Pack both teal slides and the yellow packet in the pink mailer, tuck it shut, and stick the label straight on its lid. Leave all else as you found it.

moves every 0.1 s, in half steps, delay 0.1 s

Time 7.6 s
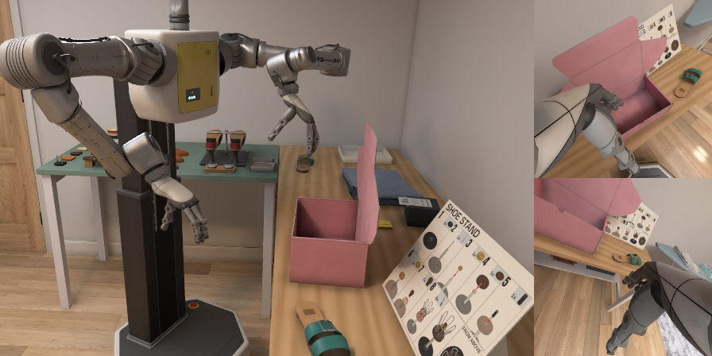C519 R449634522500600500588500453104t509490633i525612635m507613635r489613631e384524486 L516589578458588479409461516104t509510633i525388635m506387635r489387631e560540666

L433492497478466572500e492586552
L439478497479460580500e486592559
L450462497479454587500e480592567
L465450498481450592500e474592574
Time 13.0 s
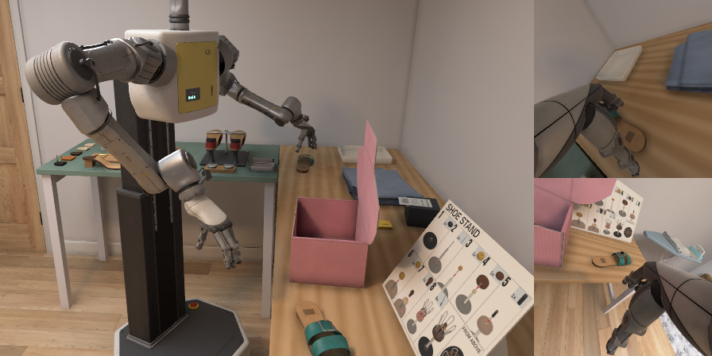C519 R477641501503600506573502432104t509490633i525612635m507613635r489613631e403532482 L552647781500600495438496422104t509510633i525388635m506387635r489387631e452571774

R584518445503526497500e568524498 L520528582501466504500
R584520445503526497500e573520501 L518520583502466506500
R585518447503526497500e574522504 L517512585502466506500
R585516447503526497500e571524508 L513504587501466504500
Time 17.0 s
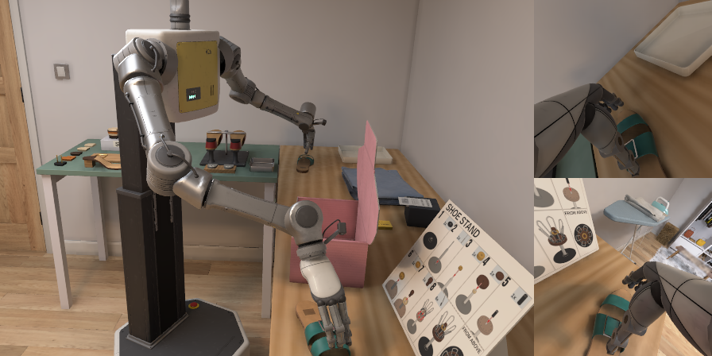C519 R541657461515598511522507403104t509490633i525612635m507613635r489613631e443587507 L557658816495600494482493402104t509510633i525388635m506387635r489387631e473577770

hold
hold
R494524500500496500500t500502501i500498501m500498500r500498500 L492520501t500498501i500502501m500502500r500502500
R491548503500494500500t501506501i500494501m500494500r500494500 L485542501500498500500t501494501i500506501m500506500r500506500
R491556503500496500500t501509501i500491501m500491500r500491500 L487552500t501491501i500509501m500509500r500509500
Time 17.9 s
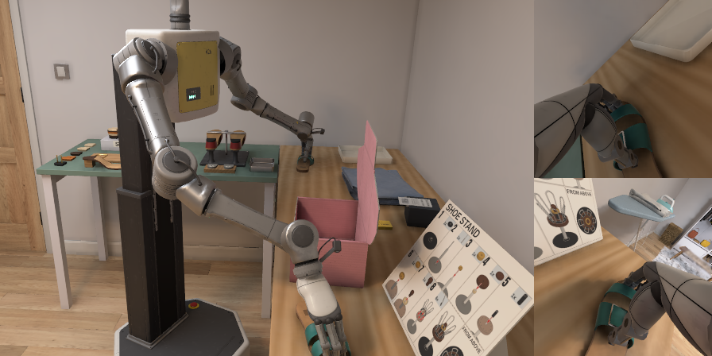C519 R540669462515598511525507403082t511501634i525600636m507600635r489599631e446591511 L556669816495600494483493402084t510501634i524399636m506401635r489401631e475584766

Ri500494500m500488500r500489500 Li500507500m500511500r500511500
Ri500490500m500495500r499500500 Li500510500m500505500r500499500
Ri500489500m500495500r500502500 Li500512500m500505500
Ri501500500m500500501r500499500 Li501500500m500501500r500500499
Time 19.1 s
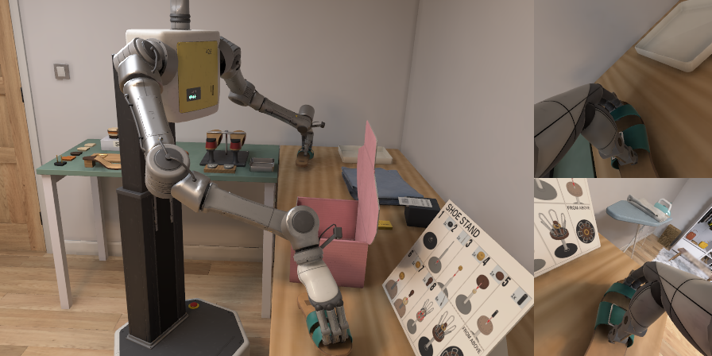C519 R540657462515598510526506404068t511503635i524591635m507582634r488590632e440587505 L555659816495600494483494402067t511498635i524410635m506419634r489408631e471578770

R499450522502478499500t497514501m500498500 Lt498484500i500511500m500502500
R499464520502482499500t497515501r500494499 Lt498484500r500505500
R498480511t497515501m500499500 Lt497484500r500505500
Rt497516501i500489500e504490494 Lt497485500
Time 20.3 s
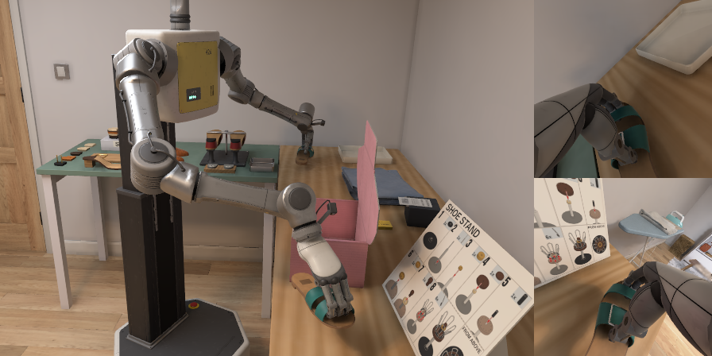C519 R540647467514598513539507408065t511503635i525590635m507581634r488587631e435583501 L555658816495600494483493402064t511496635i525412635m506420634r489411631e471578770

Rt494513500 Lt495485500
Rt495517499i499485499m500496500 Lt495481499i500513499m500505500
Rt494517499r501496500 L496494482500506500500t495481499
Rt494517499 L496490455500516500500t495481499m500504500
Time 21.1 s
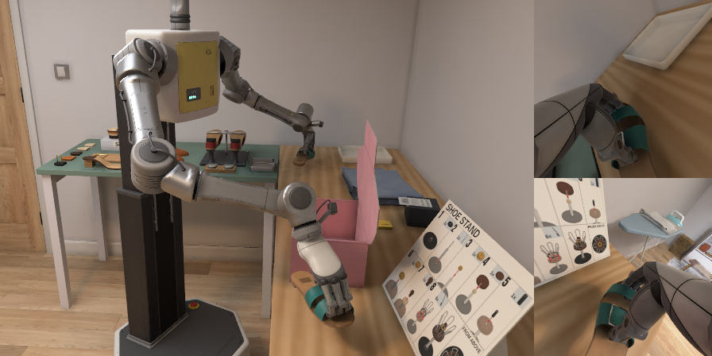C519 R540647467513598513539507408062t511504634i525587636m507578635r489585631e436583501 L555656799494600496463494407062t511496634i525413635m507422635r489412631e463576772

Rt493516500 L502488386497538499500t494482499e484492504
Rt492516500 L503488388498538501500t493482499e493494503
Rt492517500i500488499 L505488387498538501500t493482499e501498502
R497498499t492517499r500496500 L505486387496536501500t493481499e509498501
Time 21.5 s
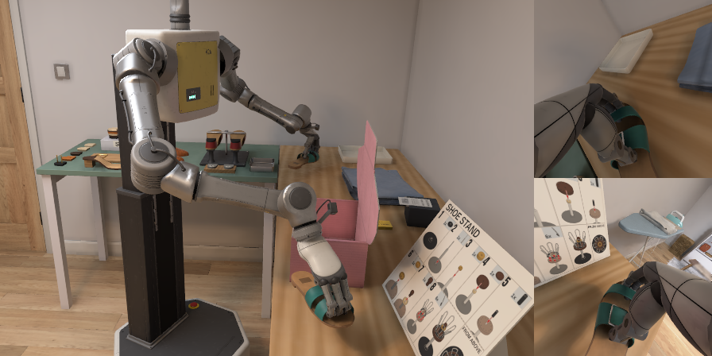C519 R540647467513598513539507408062t511504634i525587636m507578635r489585631e436583501 L557654775493600498439494421061t511496634i525414635m507423635r489412631e460575772

Rt492517499 L505486387496536501500t493481499e515500499
Rt492517499 L505486387498538501500t493481499e521500499
Rt491517499 L505484387498538501500t492482499r500505500e527502498
Rt491517499r500495500 L505484387498538501500t492482499e533504496
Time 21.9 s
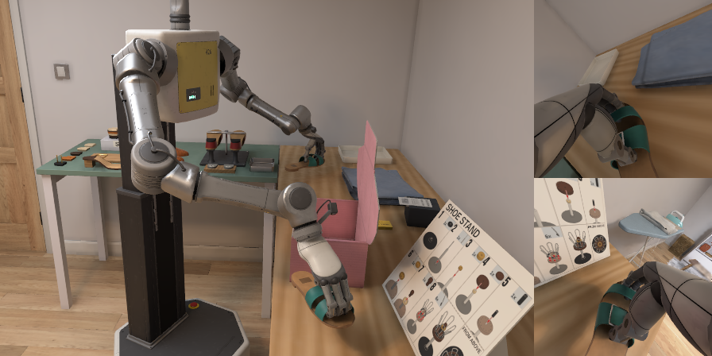C519 R540647467513598513539507408062t511504634i525587636m507578635r489585631e436583501 L558652751493600499420494440061t511495634i525414635m507423635r489412631e463576772

Rt491516499 L506484389498536501500t492482499e537504495
Rt491516499 L505482387498536501500t492481499e542506493
Rt490516499 L503480388498538501500t492481499e545508490
Rt490517499 L501480389498538501500t491481499e549510488
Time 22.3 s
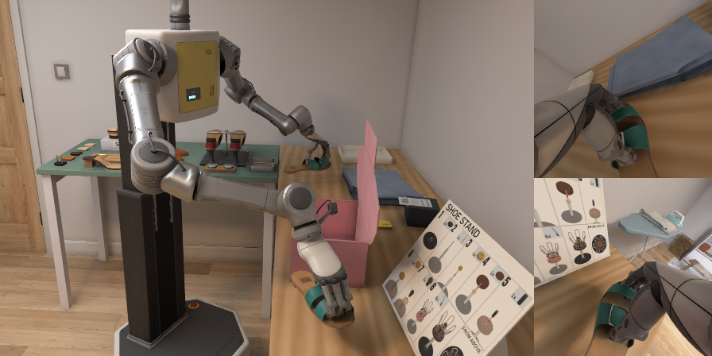C519 R540647467513598513539507408062t511504634i525587636m507578635r489585632e436583501 L559649727492600501407494463061t511496634i525414635m507423635r489412631e471578770

Rt490517499 L499480389498538501500t491481499e554512484
Rt490517499 L499480389498536501500t491481499e557514481
Rt490517499 L497478390498536501500t491481499
Rt489517499 L496476391498538501500t491481499
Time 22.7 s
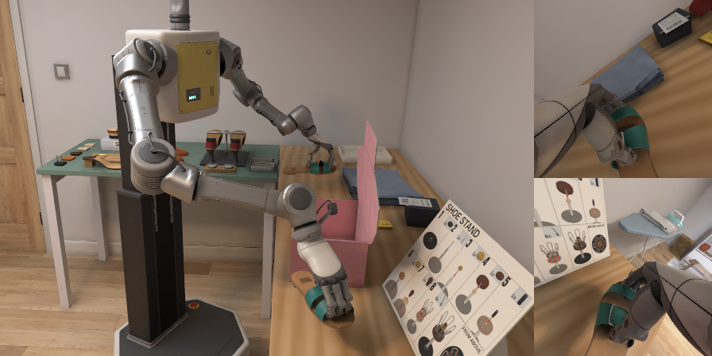C519 R540647466513598513539507408062t511505634i525587636m507578635r489585632e436583501 L560645703493600503401494490061t511495634i525414635m507423635r489412631e482581766

Rt489517499 L494476391498538501500t490481499
Rt489517499 L493474389498538501500t490481499
Rt489517499 L490474388498538501500t490481499
Rt489517499 L487474390499538503500t490481499e570518453
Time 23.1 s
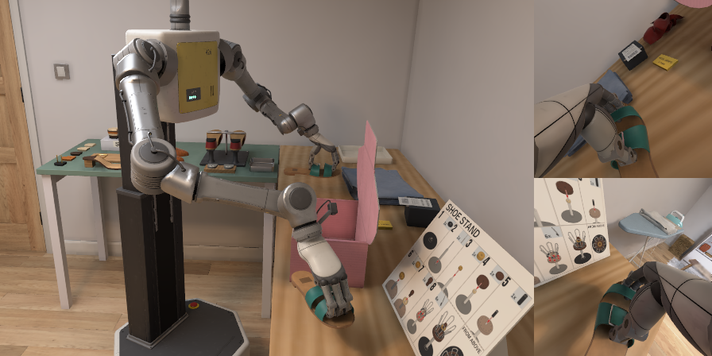C519 R540647466513598513539507408062t511505634i525587636m507578635r489585632e436583501 L559640680495600505402494518061t511495634i525414635m507423635r489412631e494586759

Rt489517499 L486474392499536503500t490481499e570518448
Rt489517499 L486474392498536501500t489481499e570520442
Rt488517499 L483476391498538501500t489481499
Rt488517499 L481474392498538501500t489481499m500501500
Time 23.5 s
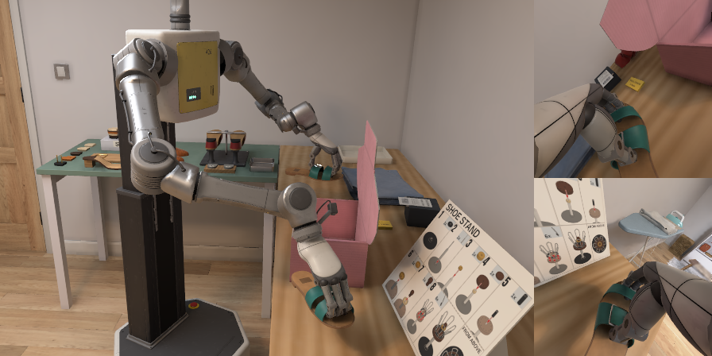C519 R540647466513598513539507408062t511505634i525587636m507578635r489585632e435583501 L556636656496600506410493544061t511496634i525414635m507423635r489412631e508590747

Rt488517499 L479474393498538501500t489481499
Rt488517499 L479476393500538500500t489481499
Rt488517499m501500500 L478476391500538500500t488481498
Rt488517499 L477478391498536501500t488481498
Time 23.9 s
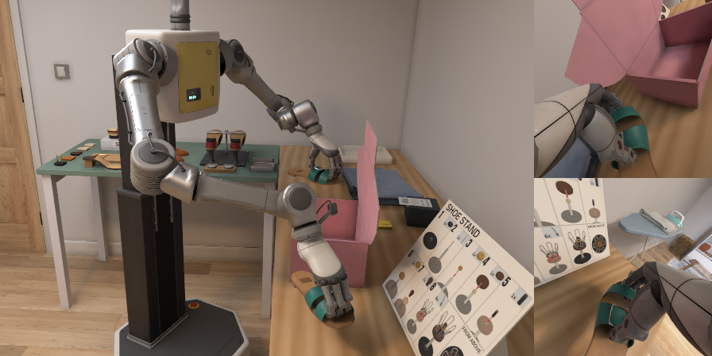C519 R540647466513598513539507408062t511505634i525587636m507578635r489585632e435583501 L552631633498600507426493567061t511495634i525414635m507422635r489412631e521594730

Rt488517499 L475480394499536503500t488481498m500502499
Rt488517499 L475480392498538501500t488482499
Rt488517499 L475482392498538501500t488482499
Rt488517499 L475486392498538501500t488482499
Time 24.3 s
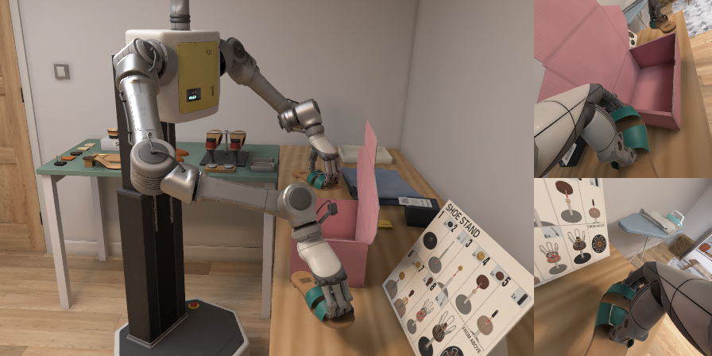C519 R540647466513598513539507408062t511505634i525587636m508578635r489585632e435583501 L547627609500600508448493585061t511495633i525414635m507423634r489412631e532595711

Rt488517499 L477488393500538500500t488481499i500510499m500501500e545484402
Rt488517499 L479490393500538500500t488481498e540480400
Rt488517499 L479494393498536501500t488481498e531480399
Rt488517499 L481498392498536501500t488481499
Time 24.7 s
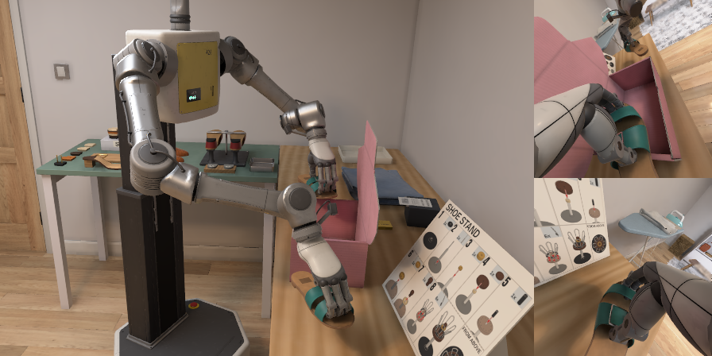C519 R540647466513598513539507408062t511505634i525587636m508578635r489585632e435583501 L543626586502600508474492596060t511495633i526414635m507423635r489412631e540592690

Rt488517499 L484502393498536501500t488482499m500502500
Rt488517499 L486506394498536501500t488482499
Rt488517499m500500501 L490508405498534501500t488482499
Rt488517499 L493510424497526499500t488482499
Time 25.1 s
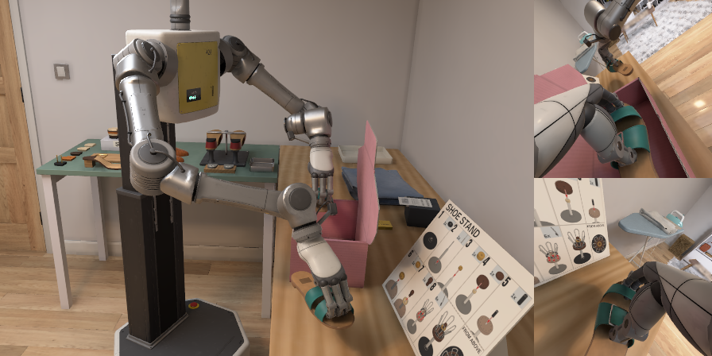C519 R540647466513598513539507408062t511505634i525587636m508578635r489585632e435583501 L539627562503600508501492600061t511495633i526414635m507423635r489412631e543586668

Rt488517499 L497506452497516499500t488482499r500505499
Rt488517499i499489498m499497498 L499502481t488481499
Rt488517499 Lt488481499
Rt488517499 L500496504498500501500t488481499
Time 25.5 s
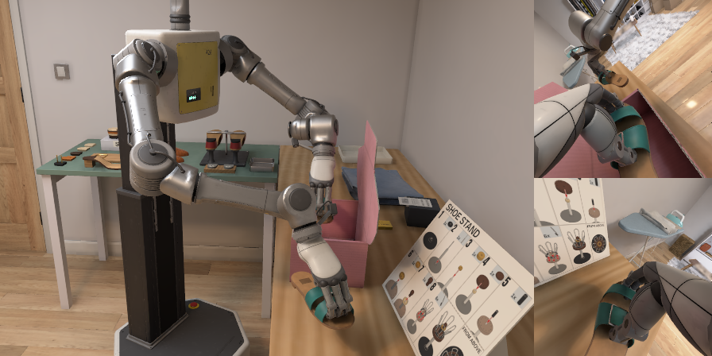C519 R540648466513598513539507408061t511505634i525586635m507578635r489584632e435583501 L539629553504600507511493599061t511495633i526414635m507423635r490412631e542585662

Rt488517499i500490499m499500500 L500496504t488481499
Rt488517499 Lt488481499
Rt488517499 L499512503t488481499
Rt488517499m500499500 L496536501t488481499
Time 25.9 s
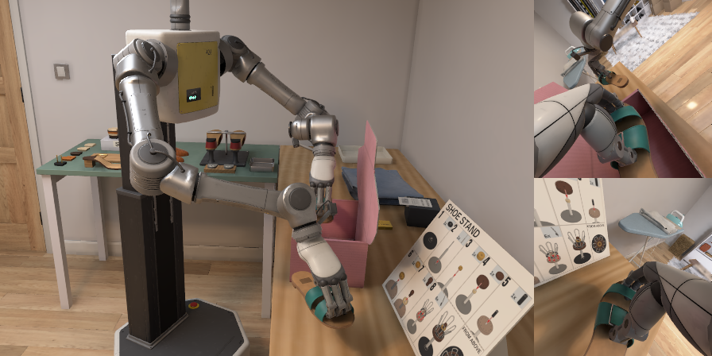C519 R540647466513598513539507408061t511505634i526586635m506578634r490584632e435583501 L539629553504600506511494599061t511495633i526414635m507423635r490412631e542585662

Rt488517499 L494560502t488481499
Rt488517499m501499500 L494574502t488481499
Rt488517499 L494578500t488481499
Rt488517499r499495499 L494576500t488481498
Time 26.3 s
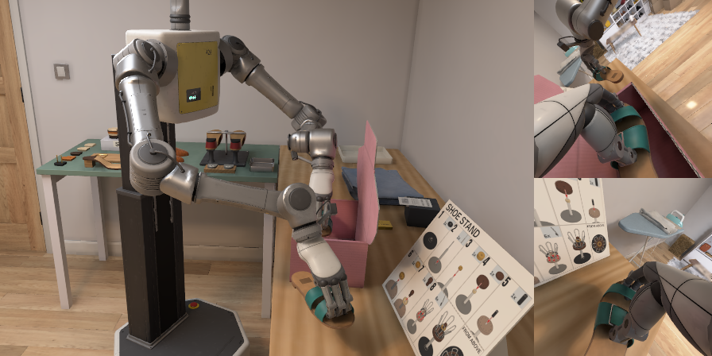C519 R540647466513598513539507408061t511505634i526586635m507578635r490585632e435583501 L538643553503600506511493599061t511495633i526414635m507423635r490412631e537592662

Rt488517499 L494568500t488481498
Rt488517499 L495556504t488481499
Rt488517499 L495544504t488482499
Rt488517499 L495542504t488482499
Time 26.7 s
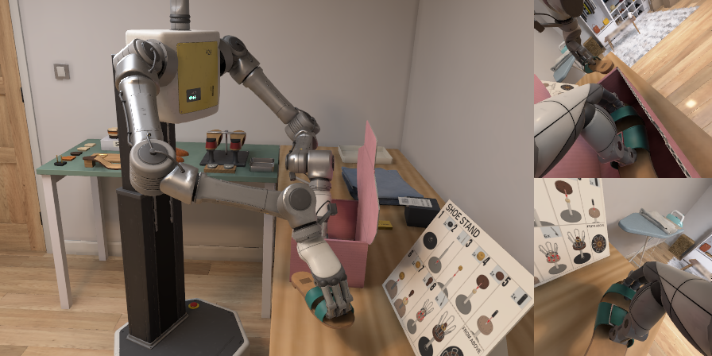C519 R540647466513598513539507408061t511504634i526586635m507577635r489584631e435583501 L537657552503600506511493599060t511495633i526414635m507423635r490412631e532597661

Rt488517499 L495538504t488481499
Rt488517499 L497528503t488481499
Rt488517499 L497522503t488481498
Rt488517499 L499522503t488481498
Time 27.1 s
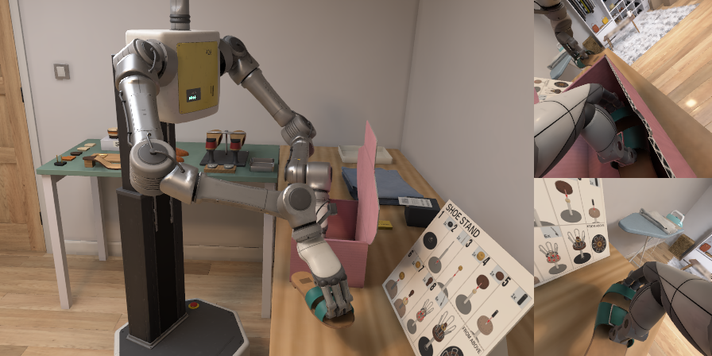C519 R540647466513598513539507408061t511504634i526586635m507577635r489584631e435583501 L537665552504600506511494599061t511495633i526414635m507423635r490412631e529599660

Rt488517499 L499516503t488481498
Rt488517499 Lt488482499
Rt488517499 Lt488483499
Rt488517499 L499498503t488483499
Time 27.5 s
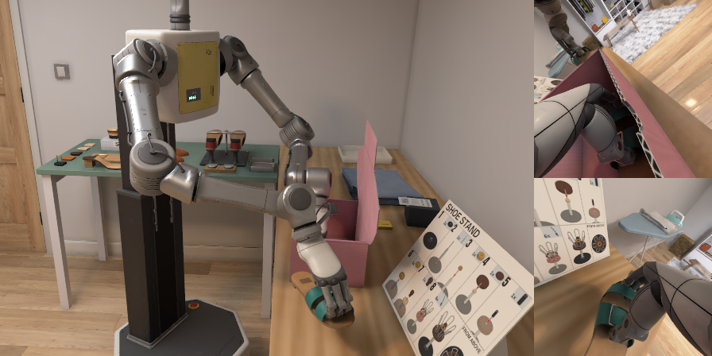C519 R540647466513598513539507408061t511504634i526586635m507577635r489584631e435583501 L537668552504600506511493599060t511495633i526414635m507423635r490412631e529600660

Rt488517499 Lt488482499
R497482510500494500500t488517499 L500500504t494491500i500505500m500501500r500503500
R498456522497486499500t488517499 L498502505t500499500i500500501m500501500r500501500
R498432535496476500500t488517499i499490499 L498502505t500501500i500499500m500499500r500499500
R497418544496468500500t488517499m501500500 L498500505i500499500
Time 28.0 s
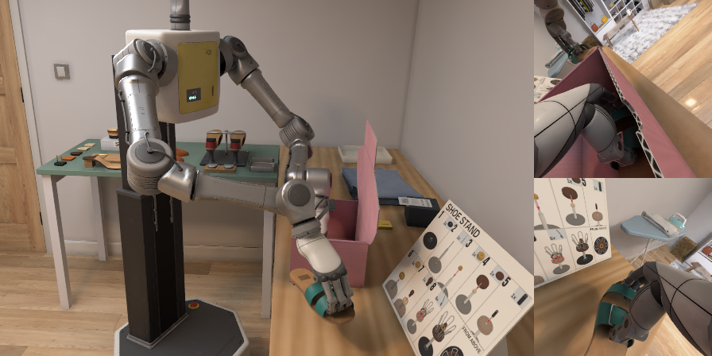C519 R540642469513598513545506411061t511504634i526586635m507577635r489584631e432581498 L537669552504600507511493599062t511496633i526414635m507422635r490411631e528600660

R498414548496464500500t488517499 L498500507i500499500m500499500r500499500
R501418549494464500500t488517499e484456474 L500498506t500501500i500499500m500499500r500499500
R503424548496464500500t488517499e491454476 L500498506t499504500i500495500m500495500r500496500
R504428545496464500500t488517499e492458479 L500498506t499506500i499489500m500486500r500492500
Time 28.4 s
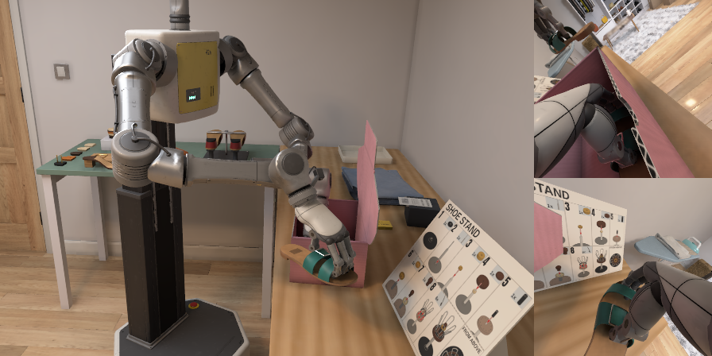C519 R540625478510599510567501425061t511504634i525586635m508578635r489584631e427572492 L537669553503600506511493599066t511498633i526412635m507420635r490409631e528600660

R502436544496462500500t488517499e496462482 L500488506t499509500i499484500m499479499r499487499
R502442544494462500500t488517499e499466485 L501470504t499509500i499481499m500478499r499487500
R503446544494464500500t488517499r500495499e501464487 L505454502t499507499m500484499r499490500
R505454543496464500500t488517499e504466488 L507446502i500492500m500488501r500492500
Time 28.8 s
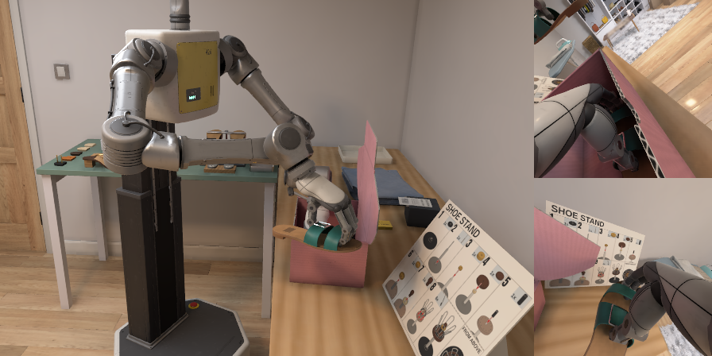C519 R540613487508599508584497446061t511504634i525586635m508578635r489584631e425565489 L537665554504600506511493599097t509509633i525393635m507397635r489395631e531599662

R505460543496464500500t488517499e503470490 L507432502t500501500m500492501r500493500
R505464541496464500500t488517499r500496500e506476493 L509412501
R505468541494464500500t488517499e506474493 L513394500r500498500
R503474542494464500500t488517499 L515388501
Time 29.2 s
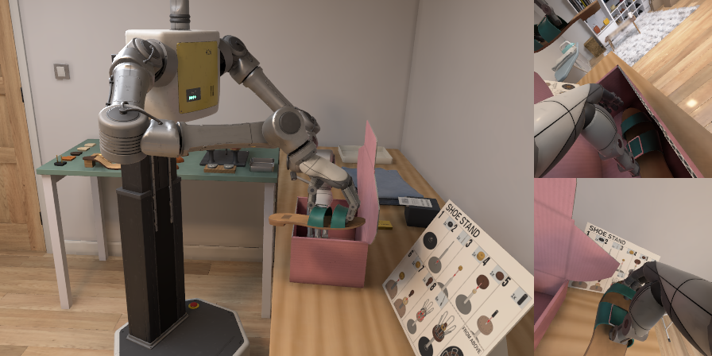C519 R541605495507600506596495471061t511505634i525586635m508578635r489584631e425558487 L539649553504600506511494599104t509511633i525388635m507387636r489387631e537592663

R503480542494464500500t488517499 L516400520
R505484541495464498500t488517499 L513422551
R503488544495464498500t488517499 L512448579
R502490544494464500500t488517499 L513470598
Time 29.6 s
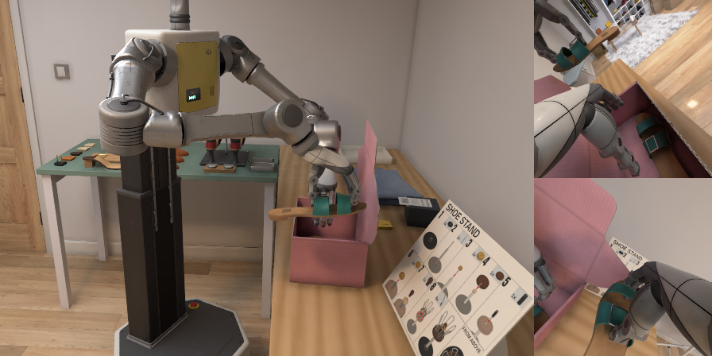C519 R542602504507600503600493498061t511505634i525586635m508578635r489584631e426555486 L543630560504600506511494599104t509510633i525388635m507387636r489387631e544585672

R502496544494464500500t488517499 L517482609501498502500
R503500544494464500500t488517499 L518490613
R504504545494464500500t488517499 L519496615
R502508546494466500500t488517499 L521500614501498502500
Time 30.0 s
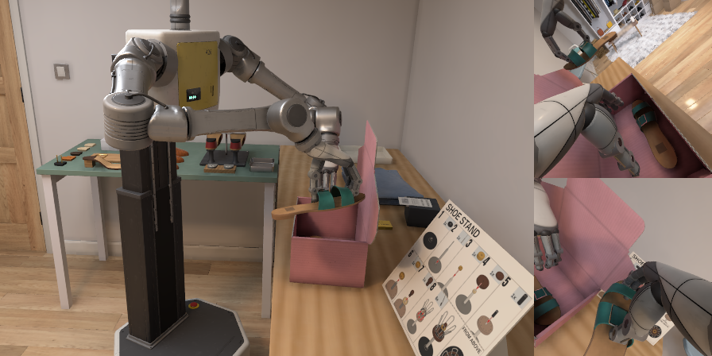C519 R543602513507600499596494526061t511505634i525586635m508578635r489584631e430553486 L546626582504600505510494599104t509510633i525388635m507387636r489387631e545583694

R504510550494466500500t488517499 L524504615499498503500
R502512552494464500500t488517499m500501500 L525508614e487466607
R503514554495464498500t488517499 L529514613
R506518555495464498500t488517499 L530520610500498500500
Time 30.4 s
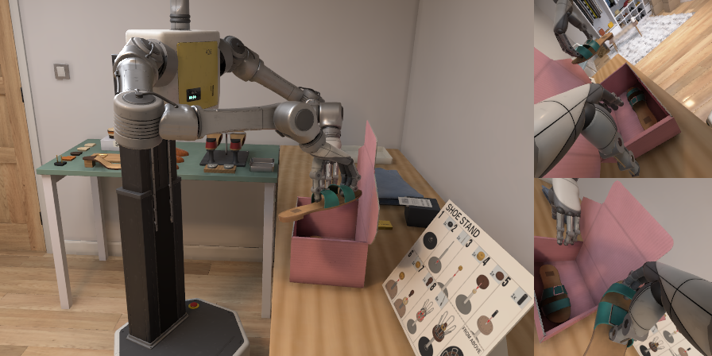C519 R544605523508600496586495551061t511505634i525586635m508578635r489584631e435553487 L552627606503600504510495599104t509510633i525388635m507387636r489387631e542577718

R506522557494464500500t487517499m498497499 L531526606498498501500
R507522559494464500500t487517499 L532532603499498503500
R509524565494464500500t487517499 L537540599499496503500
R511528569494464500500t488517499m500499500 L541548593
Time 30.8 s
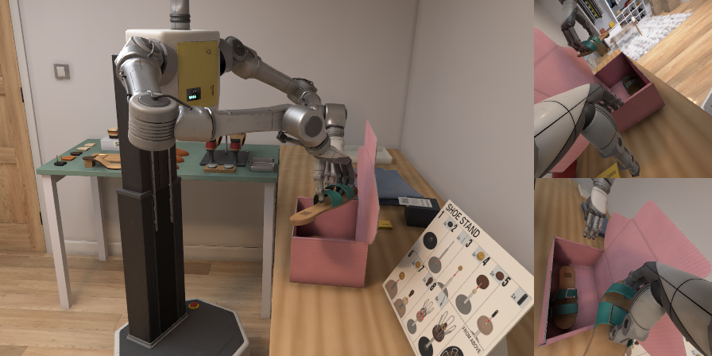C519 R546610535510599495569497572061t511504634i525586635m506577634r489584631e443555491 L559634629502600503508497600104t509510633i525388635m507387636r489387631e535570737

R513528570493466498500t488517499 L550556582500498500500
R516530573493464498500t488517499e561512533 L559562568498496501500
R520532576493464498500t488517499e568512539 L574560543498496501500
R523532579494464500500t488517499 L585556515499496503500
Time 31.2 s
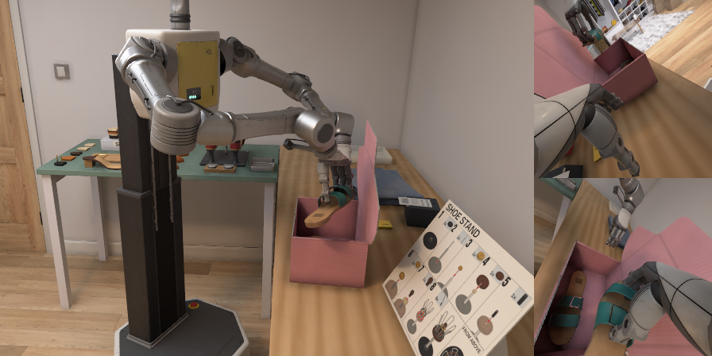C519 R550617551512599493547501588061t511505634i525586635m507577634r489584631e456558498 L571646645501600502506498600104t509510633i525388635m507387636r489387631e533569740

R526534580494466500500t488517499 L592544483
R530534581493466498500t488517499 L590530456500498500500
R528532575493468498500t488517499 L585520436499498498500
R524524564495474498500t487517499 L579514426
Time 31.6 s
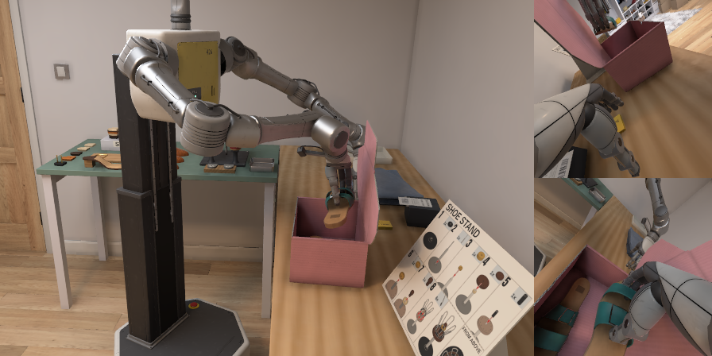C519 R557626568515599491523505597061t511505634i525586635m507577634r489584631e470562510 L591656640499600500504500600104t509510633i525388635m507387636r489387631e540576723

R513514542497484499500t487517499 L565514429
R503504518t487517499 L545518443
Rt487517499 L524516461
R496496500499500498500t487517499 L506506483
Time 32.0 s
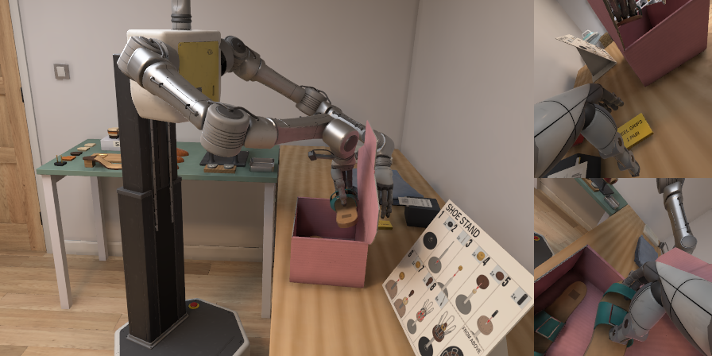C519 R560629576516598491513507599061t511505634i525586635m507577634r489584631e475564514 L604661627499600500504500600104t509510633i525388635m507387636r489387631e545580704

Rt487517499
Rt487517499
Rt487517499
R497514499t489513500i500493500m501500500r500497500 L499510496t501494501i500505501m500504500r500504500
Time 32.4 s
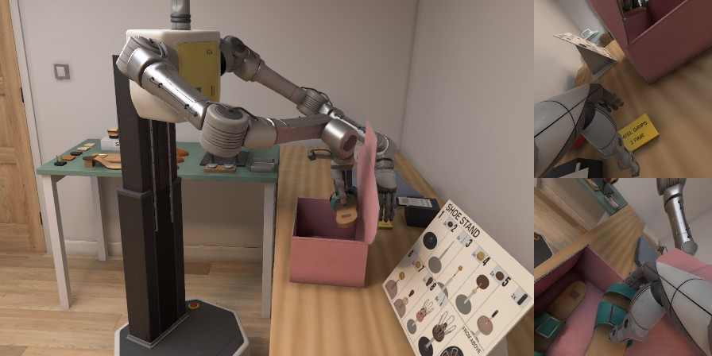C519 R560629576516598491513507599061t511504634i525586635m507577634r489584631e475564514 L605661626500600500503500600104t509510633i525388635m507387636r489387631e545580704

R497542499t490510500i500495500m501501500r500498500 L502532493t501491501i500508501m500507500r500507500
R497568499t492508500i500496500m500502500 L501546491t502489500i500511500m500510499r500510500
R500584500t492508500i500496500r500498500 L498550494t502489500i500510500m500511500r500511500
R499582503497498499500t493507500i500497500e508538533 L497536499t502490500i500510500m500511500r500511500
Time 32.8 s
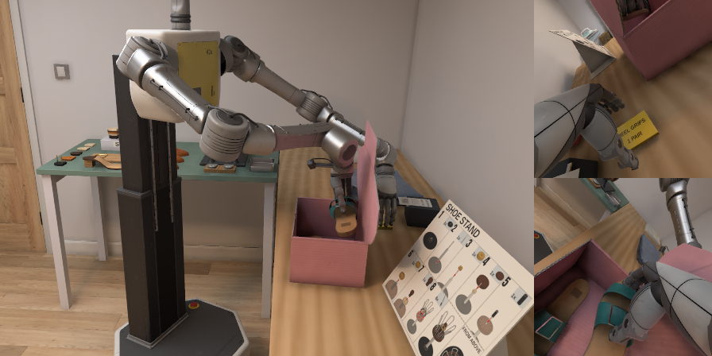C519 R560640576516598492513506599063t511503634i525587635m507579634r489585631e475571519 L606669625500600500503500600087t510500634i525398636m507395635r489396631e544584696

R498570501t493506500r500498500e509530531 L496516501t502490500i500510500m500511500r500511500
R498558501t494506500i500497500e507528530 Lt502490500i500510500m500511500r500511500
R498552501t494506500e507526531 Lt502489500i500510500m500512500r500511500
R500544500t494507500 Lt502490500i500510500m500512500r500511500
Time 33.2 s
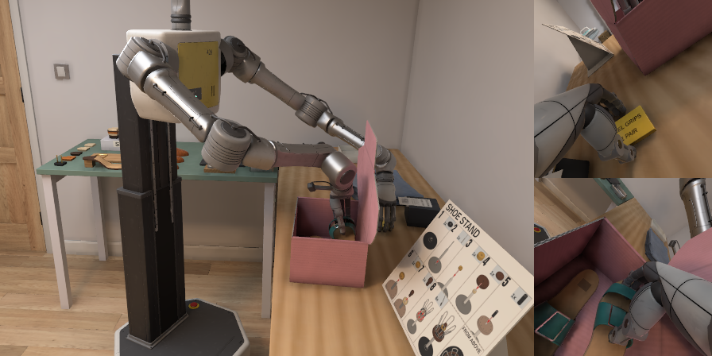C519 R561655576516598491512507599066t511501634i525587635m507579634r489585631e476577524 L606672625500600500503500600062t512488634i525410636m507409635r489410631e544585695

R499536498t494507500i500497500r500499500 Lt500501500i500500499m500501500r500505500
R497528499t495507500 Lt500497500i500502500m500499500r500503500
R496524501t495506500 Lt500493499i500503499m500499499r500501500
R496518500t495506500i500497500 Lt500493500
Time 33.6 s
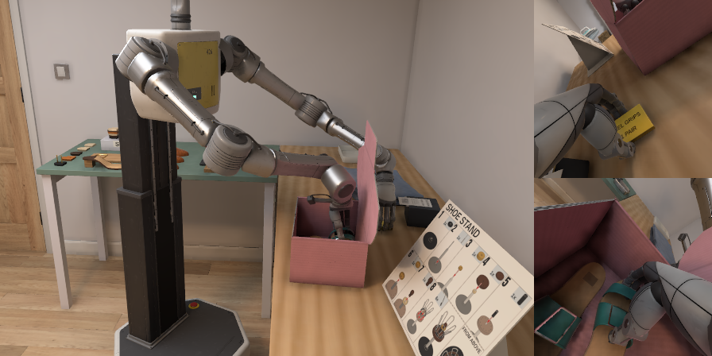C519 R561663576516598491512507599066t510501634i526588635m507579634r489586631e476581528 L606672625500600500503500600054t513484634i525414635m507414635r489416631e544585695

Rt495506500 Lt500492500i500505500m500503500
Rt495506500 Lt500493499i500505500
Rt495507500 Lt500493499m500503500r500502500
Rt495507500 Lt500492499i499506500
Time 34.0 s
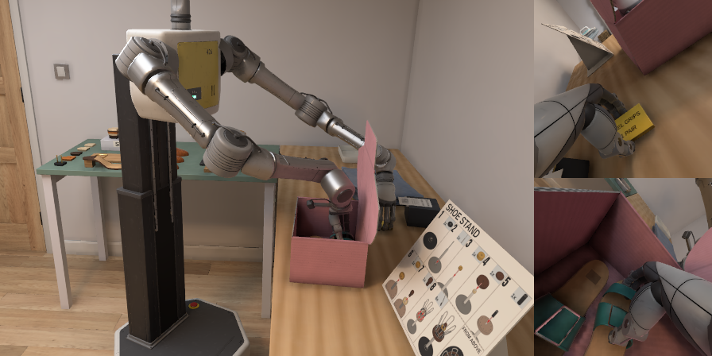C519 R561665576517598491512507599067t510501634i526588635m507579634r489586631e476581529 L606672625500600500503500600051t513482634i525415635m507415635r489416631e544585695

Rt495507500 Lt500492499
R498496501t495507500 Lt500492499
Rt495507500 Lt500492499i500505499
R498496501t495507500
Rt495507500
Rt495506500
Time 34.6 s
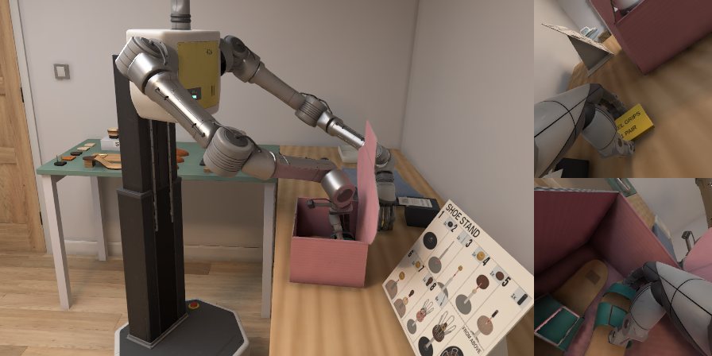C519 R561665576517598491512507599067t510501634i526588635m507579634r489586631e476581529 L606672625500600500503500600051t513483634i525415635m507415635r489416632e544585695

Rt495507500 L496498501500500500500
R497498499500500500500t496505500i500498500r500499500
R497500499t499502500i500499500
R496500500t500499500i500501500r500501500
R495500498m500501500
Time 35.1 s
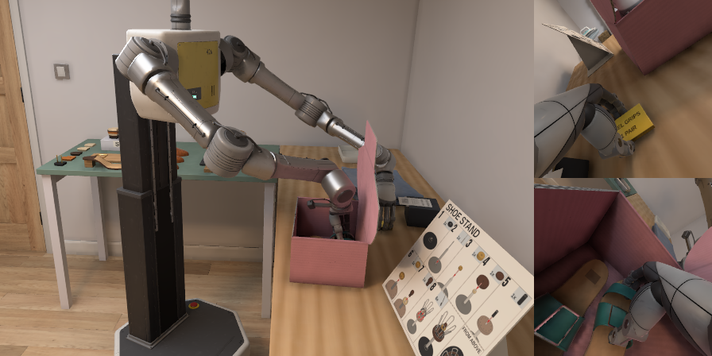C519 R561666576516598491512507599068t510500633i526589635m507579634r489586631e476582529 L606672625500600500503500600051t513482634i525416635m507415635r489416632e544585695

Rt500499500i500501500m500502500r500501500 L497492499
R497498497t500499500i500501500m500502500r500501500 L497470499
R496496495t500497500i500503500m500504500r500503500 L496446500
R496496495t499494500i500509500m500509500r500509500 L488436507e511470541
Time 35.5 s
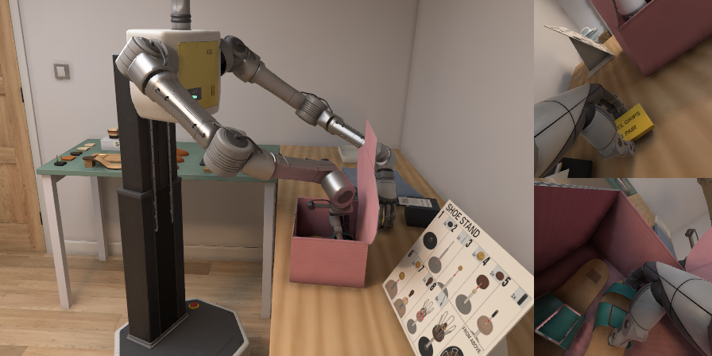C519 R561666575516598491512507599073t510497633i526591635m507582634r489589631e476582529 L606667625500600500503500600051t513482634i525416635m507415635r489416632e544583699

R497494497t499491499i500516500m500516501r500515500 L476440515
R495478498i499516500m500520501r499518499 L449460536t500492499
R493460498t500497500i499509501m499522500r499519499 L422480555t500492499
R491448499i499504500m499517499r500511499 L407486560t500492499
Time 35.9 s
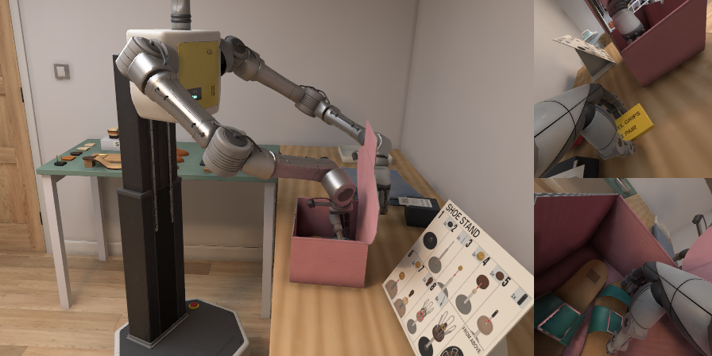C519 R561662575517598491512507599101t509489632i525609635m507604636r489609631e475580526 L596659632500600500503500600051t513483634i525416635m507415635r489416632e542578717

R490442502i500504500m500509500r500505500 L401480556498502501500t500492499
R489424500e501462468 L399470544t500492499
R487406500e501450461 L400458529501504502500t500492499
R485394499e499448462 L410442499t500492499
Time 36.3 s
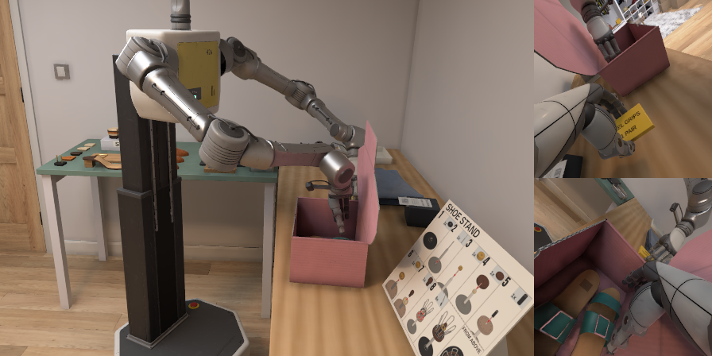C519 R559646575517598490512508599104t509489633i525612635m507613635r489614631e474572518 L575652642501600500505500600051t513483634i525416635m507415635r489416632e533573736

R483392494502502499500r500499500e492450462 L422432469501504502500t500492499
R484404470509510497500e472462453 L441432439t500492499
R487420441516520492500e449476442 L457438418499504503500t500492499
R481436422521524488500e428488437 L469446400t500492499
